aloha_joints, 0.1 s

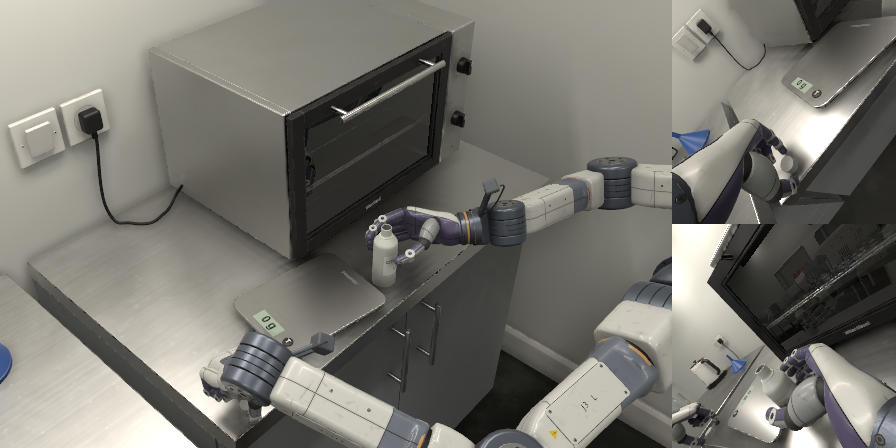R joints 69 -5 -81 88 1 -40 146, 507 337 75, -1 98 -20, 100 2 7, 57, tips 15 11 125, 21 83 126, 4 83 125, -12 84 122, -28 85 109. L joints -24 81 45 69 98 -77 -39, 430 693 15, 0 0 -100, -98 19 0, 23, tips 15 -20 124, 15 -73 125, 6 -43 74, -10 -40 66, -21 -39 60. Torso joints 534. Camera -187 1042 909, 60 -51 -62, -65 -76 0
[-0.416, 1.420, 0.788, 1.200, 1.702, -1.348, -0.680, 0.23, 0.015, -0.020, 0.124, 0.015, -0.073, 0.125, 0.006, -0.043, 0.074, -0.010, -0.040, 0.066, -0.021, -0.039, 0.060, 1.205, -0.087, -1.414, 1.541, 0.026, -0.697, 2.551, 0.59, 0.015, 0.011, 0.125, 0.021, 0.083, 0.126, 0.004, 0.083, 0.125, -0.012, 0.084, 0.122, -0.028, 0.085, 0.109, 0.534]

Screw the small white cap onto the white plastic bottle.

[-0.416, 1.423, 0.785, 1.197, 1.706, -1.345, -0.682, 0.24, 0.014, -0.020, 0.125, 0.015, -0.073, 0.125, 0.006, -0.043, 0.074, -0.010, -0.040, 0.067, -0.021, -0.039, 0.060, 1.211, -0.089, -1.418, 1.540, 0.028, -0.699, 2.556, 0.48, 0.016, 0.021, 0.124, 0.021, 0.077, 0.126, 0.004, 0.080, 0.125, -0.012, 0.084, 0.122, -0.028, 0.085, 0.109, 0.533]
